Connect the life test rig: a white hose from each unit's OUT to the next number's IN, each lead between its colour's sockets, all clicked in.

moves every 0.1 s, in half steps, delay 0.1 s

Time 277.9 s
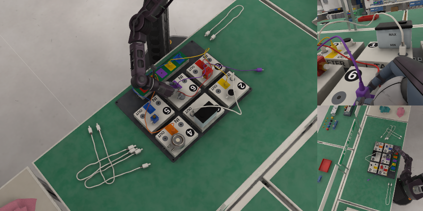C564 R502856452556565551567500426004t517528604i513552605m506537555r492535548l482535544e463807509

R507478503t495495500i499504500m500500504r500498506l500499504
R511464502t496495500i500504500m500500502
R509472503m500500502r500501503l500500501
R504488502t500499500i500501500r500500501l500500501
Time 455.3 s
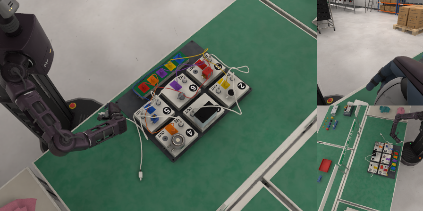C564 R416859423437576515523500597015t513520604i513559605m506536562r492533556l482533550e392795361

hold
hold
R491516504
R483532507
R486536505
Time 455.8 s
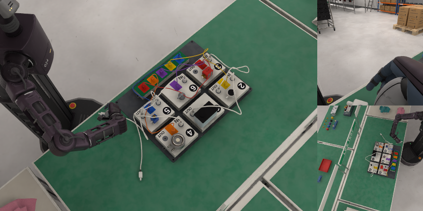C564 R415862423437576515523500597015t513520604i513559605m506536562r492533556l482533550e392797362

R495530503
R499518503500498500500
R500508500
R501502502500500500500
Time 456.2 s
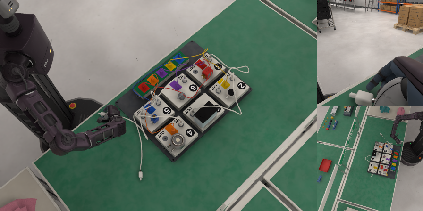C564 R413867423436576515522500597015t513520604i513559605m506536562r492533556l482533550e392800363

hold
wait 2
Rt500504500i500495500
hold
Ri500495500
